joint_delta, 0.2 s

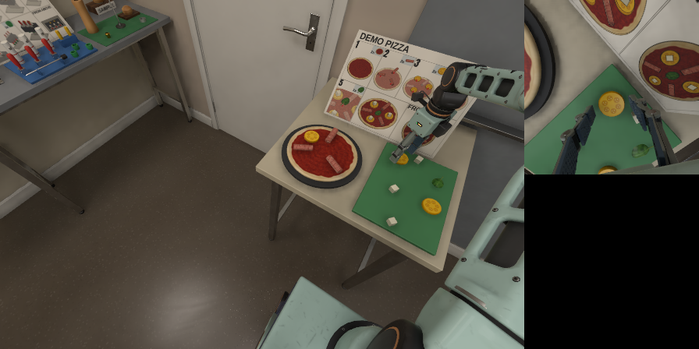R joints 11 62 33 64 -32 62 -40, 663 65 46, -1 0 -100, 89 -46 -1, 70. Torso joints 409. Base. Camera -22 175 673, 46 31 -83, 56 -83 0

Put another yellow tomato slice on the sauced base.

R499507497501498491500500
